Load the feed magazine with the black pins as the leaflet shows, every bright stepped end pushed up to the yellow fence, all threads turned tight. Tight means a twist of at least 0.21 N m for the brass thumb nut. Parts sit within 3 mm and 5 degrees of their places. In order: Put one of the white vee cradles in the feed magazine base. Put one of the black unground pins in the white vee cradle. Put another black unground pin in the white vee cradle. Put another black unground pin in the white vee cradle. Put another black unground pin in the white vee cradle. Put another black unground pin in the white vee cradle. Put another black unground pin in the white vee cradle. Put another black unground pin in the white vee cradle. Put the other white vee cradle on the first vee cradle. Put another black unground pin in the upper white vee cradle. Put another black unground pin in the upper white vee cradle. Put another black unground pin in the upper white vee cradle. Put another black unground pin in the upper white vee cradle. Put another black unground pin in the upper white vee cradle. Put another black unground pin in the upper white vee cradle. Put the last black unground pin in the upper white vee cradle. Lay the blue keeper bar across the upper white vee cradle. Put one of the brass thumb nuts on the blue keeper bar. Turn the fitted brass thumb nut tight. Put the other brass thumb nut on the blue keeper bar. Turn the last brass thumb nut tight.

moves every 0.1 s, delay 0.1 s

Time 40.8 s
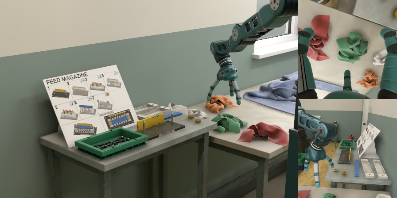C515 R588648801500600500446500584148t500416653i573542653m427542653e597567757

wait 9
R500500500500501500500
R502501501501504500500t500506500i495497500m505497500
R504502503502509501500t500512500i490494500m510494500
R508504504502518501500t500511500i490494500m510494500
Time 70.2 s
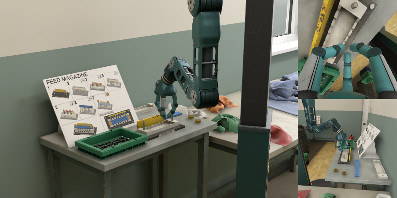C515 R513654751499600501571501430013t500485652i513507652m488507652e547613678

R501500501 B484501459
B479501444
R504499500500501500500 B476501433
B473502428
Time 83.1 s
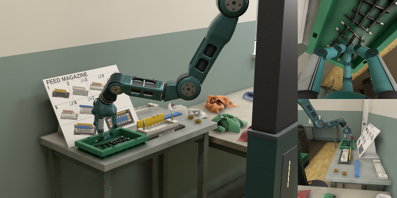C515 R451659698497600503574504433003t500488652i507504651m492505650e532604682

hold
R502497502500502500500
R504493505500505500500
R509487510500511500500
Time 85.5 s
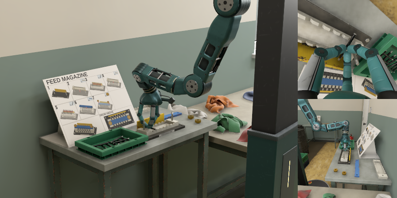C515 R495663742490599490431486429003t500489652i507504651m492505651e543607698

R498500502i499500500m500500499
Rt500501500i501500500m499500500
R499500501t500498501i503502502m498501502
Rm498501502
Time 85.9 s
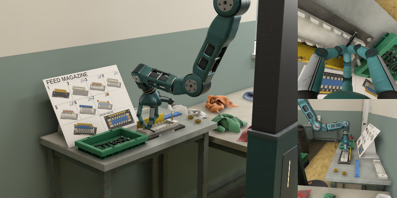C515 R494663743490599490431486429002t500490651i507504651m491505651e542606699

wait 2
Rt500499500i502501500m498501500
Rt500495500i505503500m494503500
Ri506503500m493504500
Ri506503500
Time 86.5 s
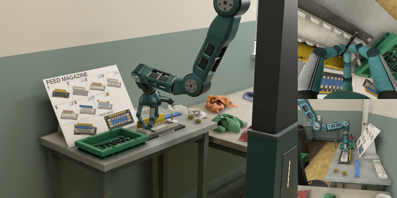C515 R494664743490599490431486429011t500485652i512507652m488507652e542606699

Ri505503501m495503501
R500500500
R500499500m498501501
R500495500
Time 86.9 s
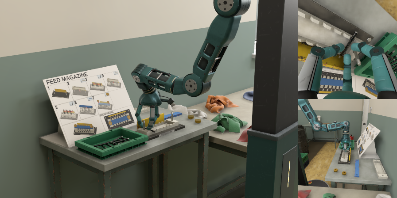C515 R494663743490599490431486429020t500483652i516509652m483510652e542606699

R500491500500499500500i499500500m501499500
R498484496501495500500i498499500m503498500
R495477492501490501500
R489472484502481502500i498499500
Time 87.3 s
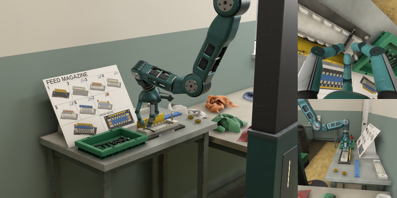C515 R494659742491599491434487426019t500483652i516509653m484509653e542606698

R485471477502471503500
R481476470503463503500
R478482467504458504500
R477492465505455504500
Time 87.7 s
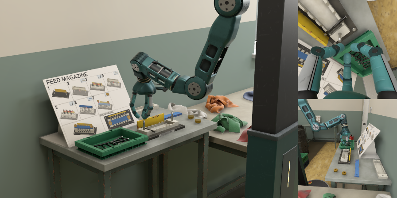C515 R487648732491599490471488405017t500483652i515508653m485508653e543608694

R477502465506454504500
R478513466507455501500
R479521468509458499500
R482525473509465498500
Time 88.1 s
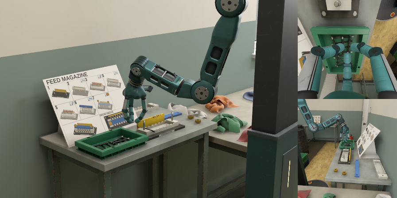C515 R478650718494600495535497406017t500483652i514508653m485508653e548610687

R487526478508474498500
R491520486505484499500
R495513492502492499500
R498506497
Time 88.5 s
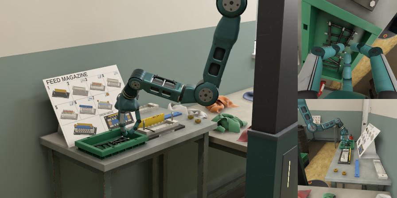C515 R473658711497600503563504423017t500483652i514508653m485508653e550611684

hold
hold
R501504500t500501500i499499500m501499500
R501507500t500502499i497498498m504498498
R501512501t500505498i493496496m508496496
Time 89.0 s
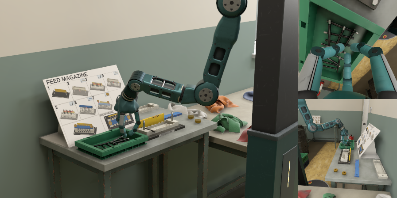C515 R472660710497600503564504423016t500483652i514508653m486508653e550611683

R501515501t500501500i498499499m502499499
R501515500t500503499i496498499m504498499
R501512500t500498501i503502502m496502502
R500509500t500498501i503502502
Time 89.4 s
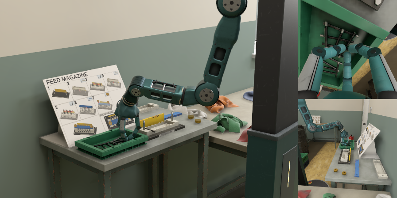C515 R473665710498600503564504423007t500486651i510506650m490506651e550611683

R500506500
R500504500
Rm498501501
hold
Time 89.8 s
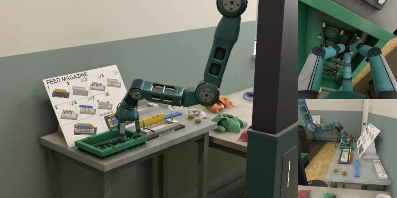C515 R473668710497600503564504423011t500485652i512507652m489506651e551611683

Ri502501501m497502502
hold
Rm496502503
Ri502501501m496503503
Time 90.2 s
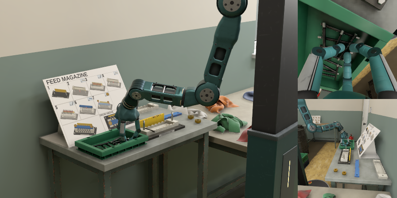C515 R473668710497600503564504423011t500485652i512507652m489506651e551611683

Rt500503500i499499501m500500502
R500503500t500503499i497498499m502499500
Rt500506497i492495496m506496497
Rt500505498
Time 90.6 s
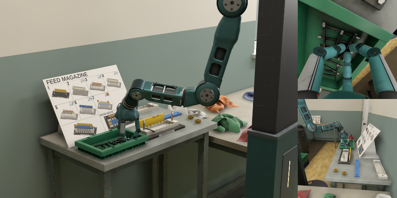C515 R473668710497600503564504423008t500486652i511507652m491505651e551611683

Rm503498498
hold
Ri497498499
hold
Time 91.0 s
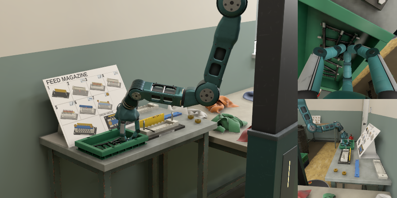C515 R473668710497600503564504423004t500487652i508504650m493504650e551611683

hold
R500500500
R500499500
R500495500
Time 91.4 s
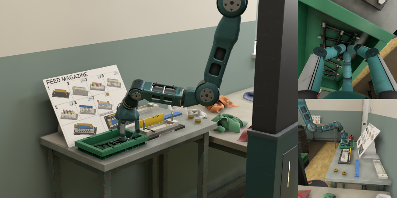C515 R473668710497600503564504423003t500487652i508504651m493504650e551611683

R500489500
R500483500
R500481500
R500484500
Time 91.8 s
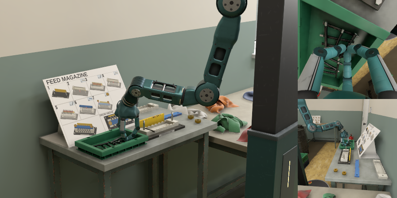C515 R473664710497600503564504423003t500487652i507504651m493504650e551611683

R500489500500500500500
R500494500
hold
hold
